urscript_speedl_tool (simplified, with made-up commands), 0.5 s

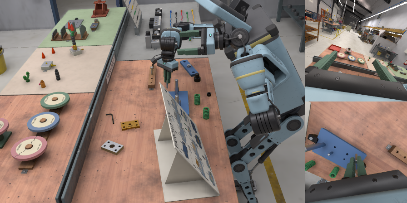R 20 881 1572, -7 100 -4, -67 -2 74, 8. L 76 501 1174, -99 7 16, 14 -16 98, 110. Base. Camera 1013, -4 54 84, 100 7 0

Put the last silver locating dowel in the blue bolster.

right: speedl(in_tool([-0.010, -0.078, 0.081, 0.03, -0.10, 0.00]), a=5)
right: rq_move(255)
left: speedl(in_tool([0.000, 0.000, 0.000, 0.00, 0.00, 0.00]), a=5)
left: rq_move(0)
set_base([0.000, 0.000, 0.000])
